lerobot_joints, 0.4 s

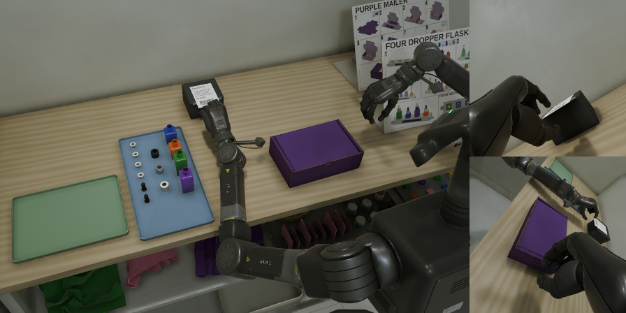R joints 90 49 -58 96 106 -83 -32, 503 -176 950, 0 0 -100, 18 98 0, 15, tips 15 32 125, 21 61 125, 4 61 125, -12 62 122, -28 64 109. L joints 52 26 -30 76 -26 -19 63, 776 241 879, 85 -4 -53, -53 3 -85, 19, tips 15 -23 125, 15 -71 126, 6 -44 74, -10 -41 66, -21 -39 59. Torso joints 180. Base. Camera -247 601 1838, 62 -27 -73, -38 -93 2
{"right_j1.pos": 89.8, "right_j2.pos": 49.0, "right_j3.pos": -58.5, "right_j4.pos": 95.8, "right_j5.pos": 106.4, "right_j6.pos": -83.2, "right_j7.pos": -32.5, "right_grip.pos": 15, "right_thumb_x.pos": 15.3, "right_thumb_y.pos": 31.8, "right_thumb_z.pos": 124.5, "right_index_x.pos": 21.3, "right_index_y.pos": 61.4, "right_index_z.pos": 125.3, "right_middle_x.pos": 4.1, "right_middle_y.pos": 61.5, "right_middle_z.pos": 125.4, "right_ring_x.pos": -12.1, "right_ring_y.pos": 62.1, "right_ring_z.pos": 121.9, "right_little_x.pos": -27.8, "right_little_y.pos": 63.9, "right_little_z.pos": 109.4, "left_j1.pos": 51.6, "left_j2.pos": 25.9, "left_j3.pos": -30.4, "left_j4.pos": 75.5, "left_j5.pos": -25.7, "left_j6.pos": -18.7, "left_j7.pos": 62.5, "left_grip.pos": 20, "left_thumb_x.pos": 14.6, "left_thumb_y.pos": -22.7, "left_thumb_z.pos": 124.9, "left_index_x.pos": 15.1, "left_index_y.pos": -70.7, "left_index_z.pos": 125.7, "left_middle_x.pos": 6.2, "left_middle_y.pos": -43.6, "left_middle_z.pos": 74.5, "left_ring_x.pos": -10.0, "left_ring_y.pos": -40.6, "left_ring_z.pos": 65.7, "left_little_x.pos": -21.0, "left_little_y.pos": -39.4, "left_little_z.pos": 59.3, "t1.pos": 180.0, "forward.pos": 0.0, "left.pos": 0.0, "turn_left.pos": 0.0}

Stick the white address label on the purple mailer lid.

{"right_j1.pos": 89.8, "right_j2.pos": 49.0, "right_j3.pos": -58.5, "right_j4.pos": 95.8, "right_j5.pos": 106.4, "right_j6.pos": -83.2, "right_j7.pos": -32.5, "right_grip.pos": 15, "right_thumb_x.pos": 15.4, "right_thumb_y.pos": 31.5, "right_thumb_z.pos": 124.6, "right_index_x.pos": 21.3, "right_index_y.pos": 61.5, "right_index_z.pos": 125.3, "right_middle_x.pos": 4.1, "right_middle_y.pos": 61.4, "right_middle_z.pos": 125.7, "right_ring_x.pos": -12.1, "right_ring_y.pos": 62.0, "right_ring_z.pos": 121.9, "right_little_x.pos": -27.7, "right_little_y.pos": 63.8, "right_little_z.pos": 109.4, "left_j1.pos": 55.6, "left_j2.pos": 22.1, "left_j3.pos": -29.5, "left_j4.pos": 66.9, "left_j5.pos": -27.5, "left_j6.pos": -14.6, "left_j7.pos": 62.2, "left_grip.pos": 11, "left_thumb_x.pos": 14.6, "left_thumb_y.pos": -29.7, "left_thumb_z.pos": 124.9, "left_index_x.pos": 15.1, "left_index_y.pos": -64.7, "left_index_z.pos": 125.7, "left_middle_x.pos": 6.8, "left_middle_y.pos": -43.7, "left_middle_z.pos": 74.2, "left_ring_x.pos": -10.0, "left_ring_y.pos": -40.8, "left_ring_z.pos": 65.5, "left_little_x.pos": -20.7, "left_little_y.pos": -39.3, "left_little_z.pos": 59.5, "t1.pos": 180.0, "forward.pos": 0.0, "left.pos": 0.0, "turn_left.pos": 0.0}
